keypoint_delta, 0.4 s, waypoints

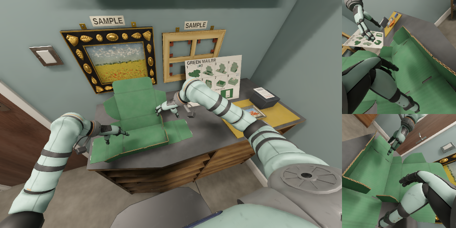R -6 420 372, 0 98 17, -99 -2 11, 81, tips 13 -11 103, 17 89 104, 4 90 105. L -243 491 282, 0 99 11, -88 5 -47, 58, tips 14 9 104, 14 -86 105, 6 -37 63. Base. Head -18 44. Camera 563, 2 74 67, 100 -2 0

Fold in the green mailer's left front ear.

R412554488494503436507505487t500500501i500500500m500500500 L430475431510502486523497480t499502499i499497499m500500500 B500500500
